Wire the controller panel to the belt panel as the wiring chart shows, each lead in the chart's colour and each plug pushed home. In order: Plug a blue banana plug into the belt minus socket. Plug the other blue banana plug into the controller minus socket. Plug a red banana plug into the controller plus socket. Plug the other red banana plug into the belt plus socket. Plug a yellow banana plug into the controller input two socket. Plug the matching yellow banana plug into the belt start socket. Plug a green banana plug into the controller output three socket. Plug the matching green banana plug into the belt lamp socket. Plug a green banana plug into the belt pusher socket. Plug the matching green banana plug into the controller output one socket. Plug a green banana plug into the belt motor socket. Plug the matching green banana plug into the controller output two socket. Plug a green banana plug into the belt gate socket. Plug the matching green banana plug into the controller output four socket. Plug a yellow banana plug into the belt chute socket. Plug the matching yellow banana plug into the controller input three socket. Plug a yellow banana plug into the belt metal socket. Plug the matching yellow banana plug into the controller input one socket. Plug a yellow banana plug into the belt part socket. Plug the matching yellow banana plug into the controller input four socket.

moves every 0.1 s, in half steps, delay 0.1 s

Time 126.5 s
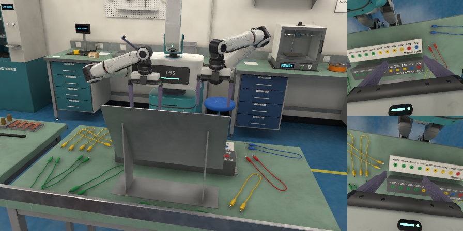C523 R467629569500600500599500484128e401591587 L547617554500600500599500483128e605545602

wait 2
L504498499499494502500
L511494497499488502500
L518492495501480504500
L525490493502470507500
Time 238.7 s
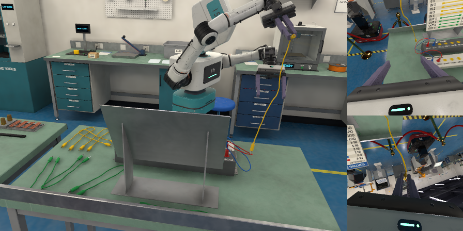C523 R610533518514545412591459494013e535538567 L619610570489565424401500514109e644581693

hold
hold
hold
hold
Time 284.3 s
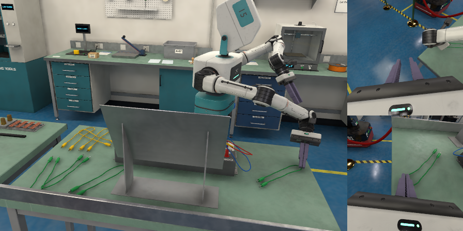C523 R650679522472564429407500537002e603603551 L673631608544576453428498430030e665567711

hold
R500500500500500500522
hold
hold
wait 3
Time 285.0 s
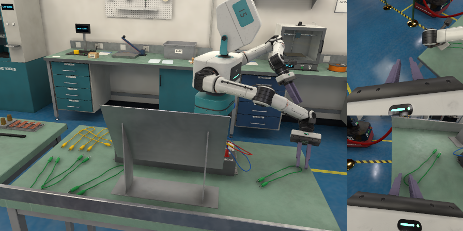C523 R650679521472564429407500537024e603603551 L673631608544576453428498430030e665567711

R500494500 L501500498497498503500
R498482501 L501500496493492508500
R495462503 L505502491489482518500
R494442505502498501500 L506502485481474528500
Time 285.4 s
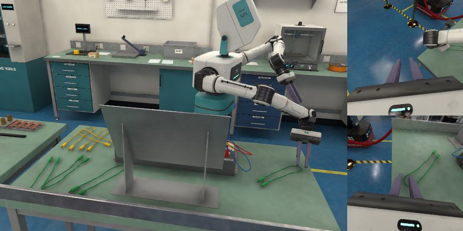C523 R649675522472564428407500536024e603600549 L674631607542577452434489426030e666568711

R500434515506488502506 L507502483477468537500
R504434530512476501500 L508502481474464540500
R509440548518464503500 L508500479476462541500
R514446560522454504500 L508500479477462541500
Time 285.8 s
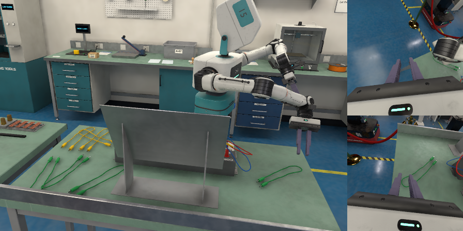C523 R650662527481569430403498524030e599592545 L675631604533578447458462417030e668572712

R515448569522448502500 L508502479479462544500e505518504
R515448571520446502500e461448478 L509502482479462544500e505518504
R515448571516444501500 L508500481481462544500e505518504
R517448572515442500500 L508500481483464545500e505516497
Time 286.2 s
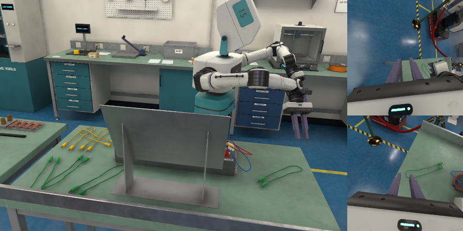C523 R653650542507579439402496483030e591580539 L677632599523579443499441419030e669577712

R517448572511442499500 L510502480485464545500
R517446572509444496500 L510502480486462546500
R516444573506442493500 L508500481488462547500
R516444573502442492500 L508500481490462547500
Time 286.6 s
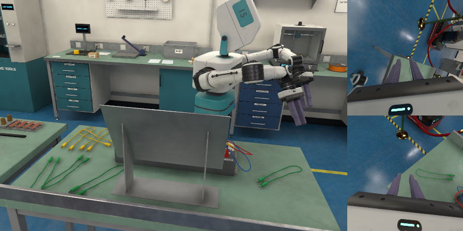C523 R656638558533582454418500442030e583573535 L679632595512578439542440432030e670581712

R514444573500442492500 L508500479491464545500
R514442573499442489500 L510500480493464546500
R514442573496444484500 L509500482494464548500
R516442573493444481500e475486493 L508502481496464549500
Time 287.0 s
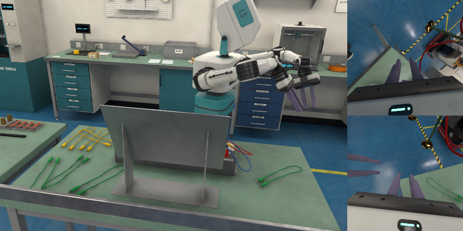C523 R660624576559577476456505410030e575569532 L681632590500576435581462455030e672585708

R514442573491446481500 L508500481497464547500
R510444572491450481500 L509500484499466546500
R510452559491458483500 L508500486499472539500
R507466542493470488500 L505502489500482527500
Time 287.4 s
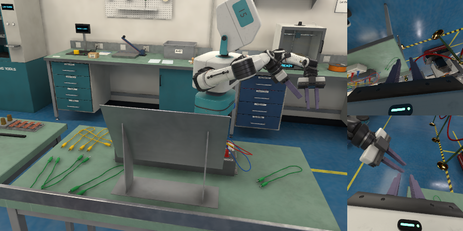C523 R662613590573568494490502401030e572568531 L683632587492574434597489476030e672587705

R503482524498484493500 L502500494500490515500
R502492509499494496500 L501498498
hold
L502500501500500500500
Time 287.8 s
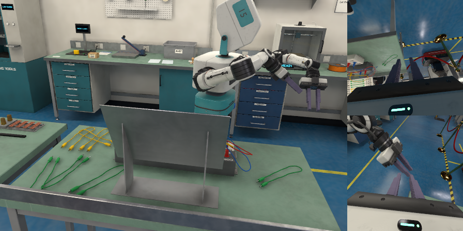C523 R663610594577564500500500400030e571568530 L683632586489573433599499483030e673588704

hold
hold
B500500498
B500500490
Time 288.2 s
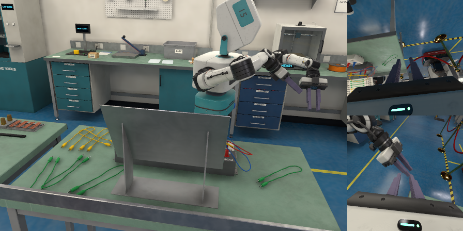C523 R663610594577564500500500400030e571568530 L683632586489573433598499483030e673588704

B500500479
L499500498 B500500468
R499500498 B500500458
L499500498 B500500449
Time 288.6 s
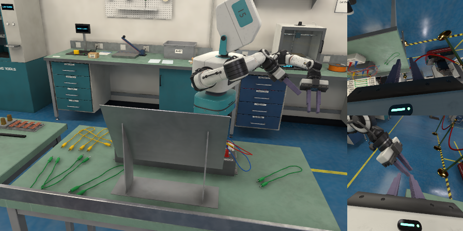C523 R658610586577564494493500400030e564568529 L678632577484573434597499475030e675588697

B500500441
B500500434
R498500499 L498500499 B500500429
B500500425
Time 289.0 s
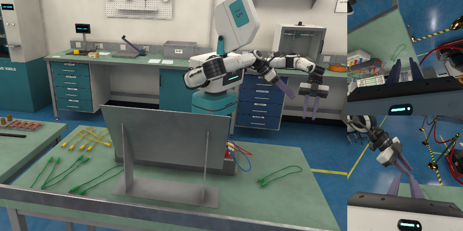C523 R641610566574564478472500404030e535568531 L659632552470573439589499455030e682588668

B500500423
B500500422
R500500500 B500500422
B500500424
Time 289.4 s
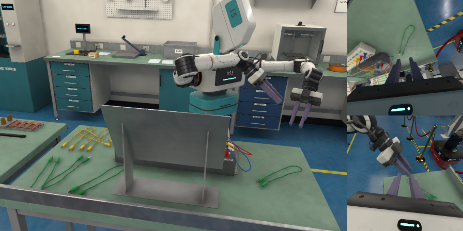C523 R621610550568564463452500412030e514568536 L636632533458573447578499438030e683588645

B500500428
B500500434
B500500441
B500500449
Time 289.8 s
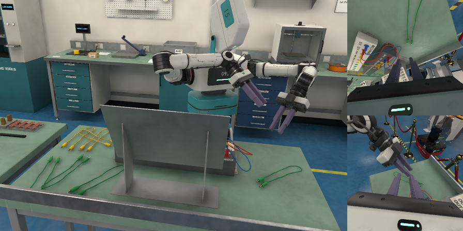C523 R598610538558564450435500424030e489568549 L609632519448573457563499422030e678588617

R502500501 B500500458
L502500501 B500500467
B500500478
B500500489
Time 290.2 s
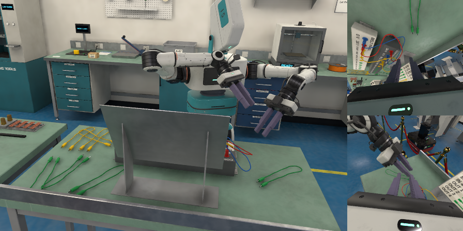C523 R584610534552564443426500433030e476568558 L592632513443573463553499415030e673588601

R502500501 L504500501
hold
hold
hold
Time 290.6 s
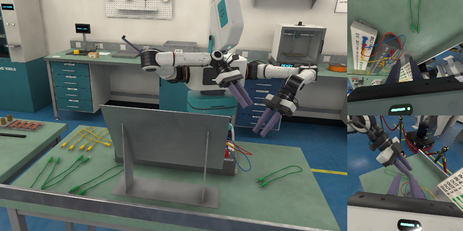C523 R583610534551564443425500433030e474568560 L591632513442573464553499415030e672588600

L501502498
L504508487
L508520473500498500500
L513544456500496500500
L518568445500496500500
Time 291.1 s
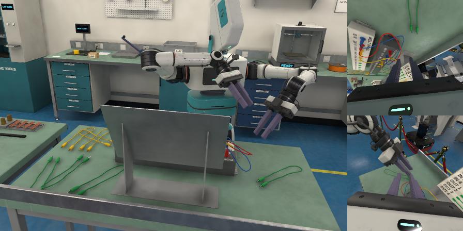C523 R583610534551564443425500433030e475568560 L592634510443573463553499415030e671589598

L519590443500494500500
L518600447500494500500
L517602451501494498500
L514594452499494498500
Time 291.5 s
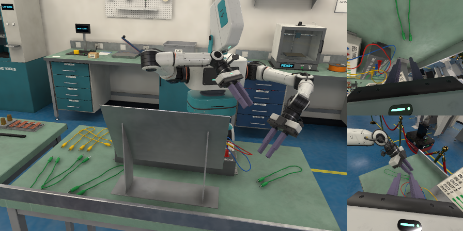C523 R583610534551564442425500434030e475568560 L597655497444573462556500417030e663603591

L510570465498496499500
L508542479498496499500
L505520489
L502510494
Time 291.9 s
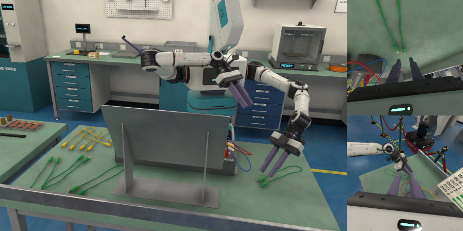C523 R583610534551564443425500433030e475568560 L599668491445574460558500419030e658609588

R500502500
hold
hold
hold
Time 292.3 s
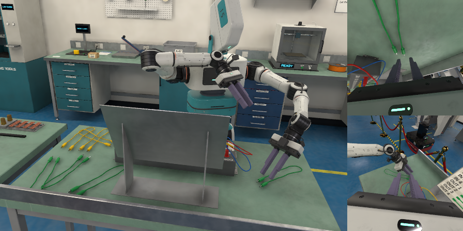C523 R583610534551564443425500433030e475568560 L599669490445574460559499419030e658609588

L501508498
L501518498
L501532498502500501500
L503540497502498501500
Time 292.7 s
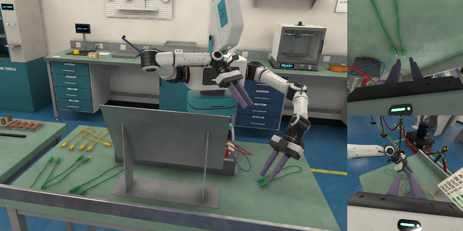C523 R583610534551564443425500433030e475568560 L599672490446574460559499419030e657610588

L501538498
L499530498
L500520500
L500510500
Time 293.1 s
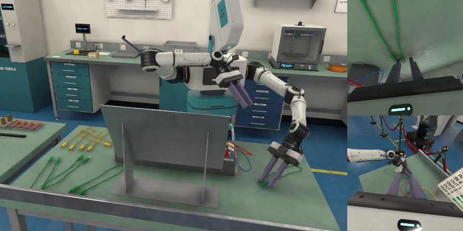C523 R583610534551564443425500433030e475568560 L599679489446574460559500419030e655614587

L502504501
L502502501500500500470
hold
hold
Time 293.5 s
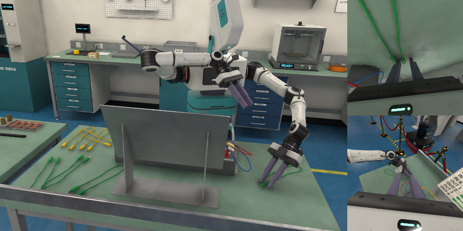C523 R583610534551564443425500433030e475568560 L599680489445574460559500419029e655615587

hold
hold
L495490503
L495474503
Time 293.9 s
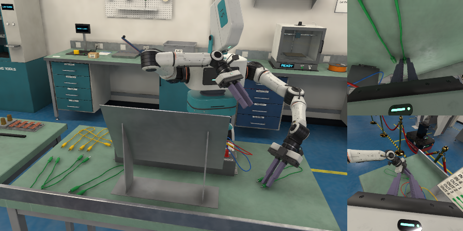C523 R583610534551564443425500433030e475568560 L599680489446574460559500419012e655615587

L497444503498498499500
L496420505496498501500
L498398508489496503500
L500384508484494506500
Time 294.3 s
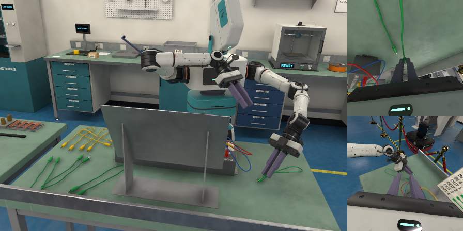C523 R583610534551564443425500433030e475568560 L598666490446573457560498420012e659609589

L502376509481494507500
R500500500500500500540 L500374508481492507500
R502500501500500500540 L500374508481492507500
R504500501500498500540 L502372509481492507500
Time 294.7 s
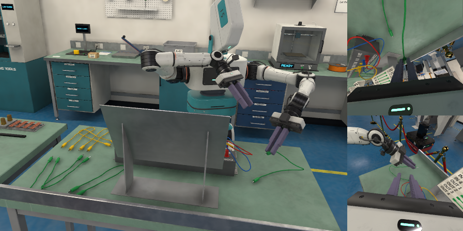C523 R583610534551564443425500433030e474568560 L598639492446563444566489425012e669597596

R504498501502498501540 L502372509481492507500
R504498501502500501540 L502372509479492506500
R502500501500500500539 L502372509479492506500
L504374509481492507500
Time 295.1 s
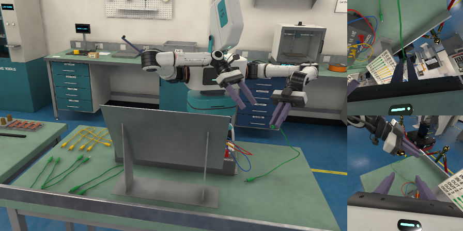C523 R584610534552564444426501433085e475568560 L599611494448551432571482432012e674585602

L502378507484494506500e501442525
L503382505487494502500e491428524
L501388502e483440514
L499398502498498501500e480458503
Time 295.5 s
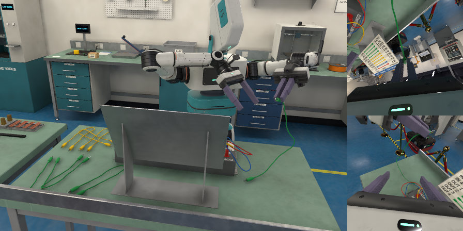C523 R584610534552564444426501433109e475568560 L599584496450541424575477438012e675573608

L500412500
L500424500
L500442500
L500458500
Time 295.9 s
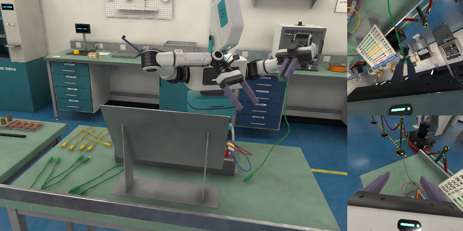C523 R584610534552564443426500433109e475568560 L599566496450541424575477438012e670565608

L500468500
L500470500
L501472498
L500470500
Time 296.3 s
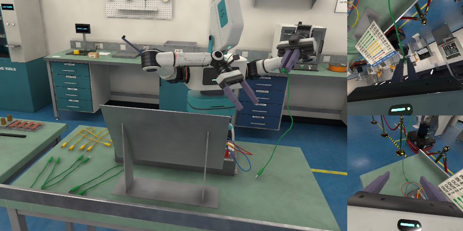C523 R584610534552564443426500433109e475568560 L600558496450541424575477438012e668562607

L500464500
L500456500
L500444500
L500434500
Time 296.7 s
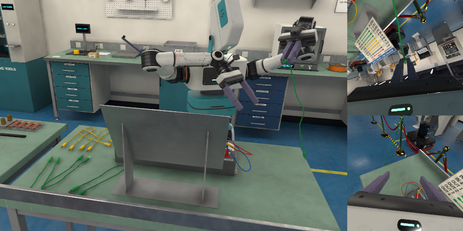C523 R584610534552564443426500433109e475568560 L600550496450541424575477438012e664560606

L500430500
L500434500
L500448500
L498468499
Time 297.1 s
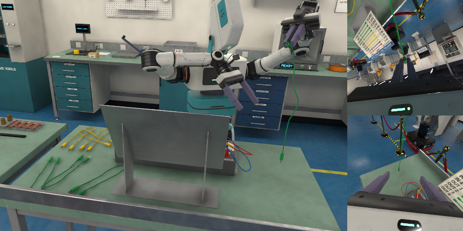C523 R584610534552564443426500433109e475568560 L600535497450541424575477438012e656554604

L501484498
L502492499
hold
hold
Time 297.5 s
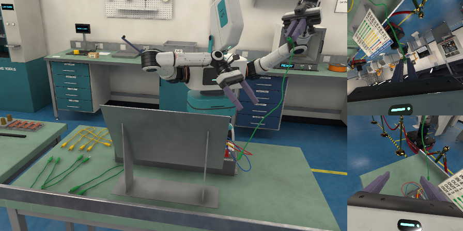C523 R584610534552564443426500433109e475568560 L600532496450541424575477438012e652552603

hold
hold
L500500500
hold
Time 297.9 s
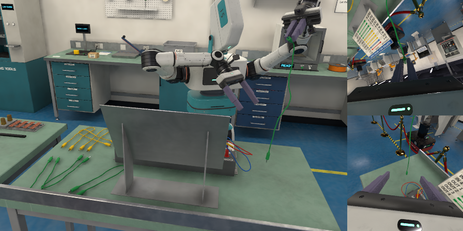C523 R584610534552564443426500433109e475568560 L600532496450541424575477438012e652552603

hold
hold
hold
hold
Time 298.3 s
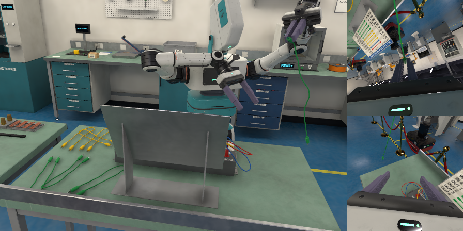C523 R584610534552564443426500433109e475568560 L600532496450541424575477438012e652552603

hold
hold
hold
hold
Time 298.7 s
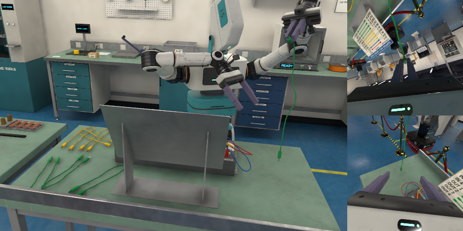C523 R584610534552564443426500433109e475568560 L600532496450541424575477438012e652552603

hold
hold
hold
hold
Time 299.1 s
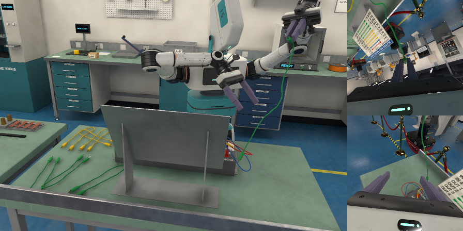C523 R584610534552564443426500433109e475568560 L600532496450541424575477438012e652552603

hold
hold
hold
hold
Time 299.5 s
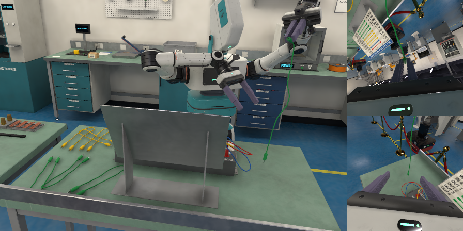C523 R584610534552564443426500433109e475568560 L600532496450541424575477438012e652552603

hold
hold
hold
hold
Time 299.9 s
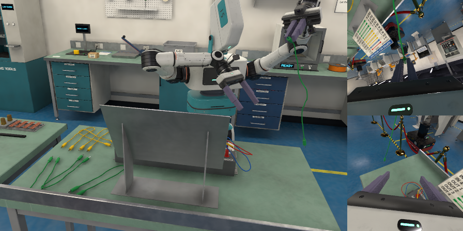C523 R584610534552564443426500433109e475568560 L600532496450541424575477438012e652552603

hold
hold
hold
hold
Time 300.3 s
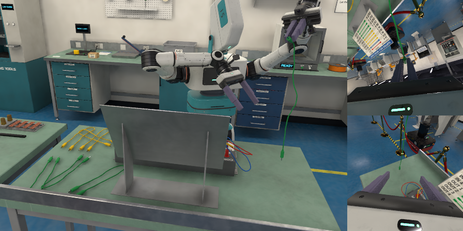C523 R584610534552564443426500433109e475568560 L600532496450541424575477438012e652552603

hold
hold
hold
hold
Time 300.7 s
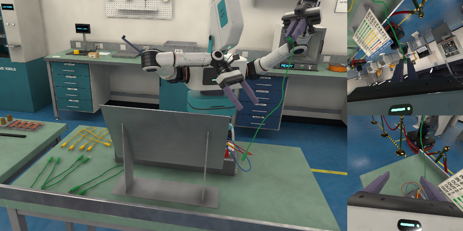C523 R584610534552564443426500433109e475568560 L600532496450541424575477438012e652552603

hold
hold
hold
hold
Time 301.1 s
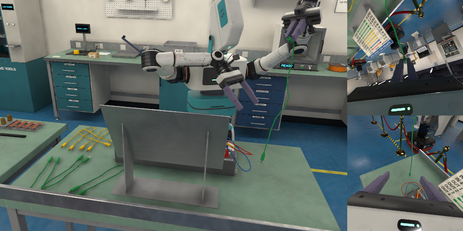C523 R584610534552564443426500433109e475568560 L600532496450541424575477438012e652552603

hold
hold
hold
hold
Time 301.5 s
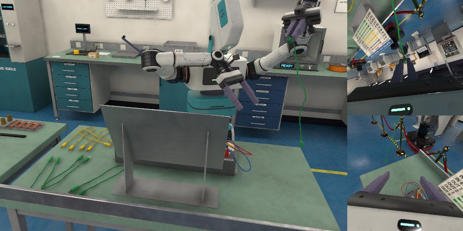C523 R584610534552564443426500433109e475568560 L600532496450541424575477438012e652552603

hold
hold
hold
hold
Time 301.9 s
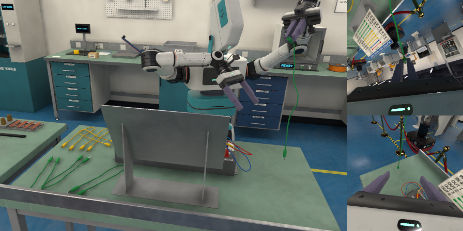C523 R584610534552564443426500433109e475568560 L600532496450541424575477438012e652552603

hold
hold
hold
hold
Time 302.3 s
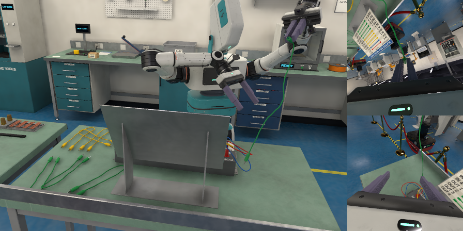C523 R584610534552564443426500433109e475568560 L600532496450541424575477438012e652552603

hold
hold
hold
hold
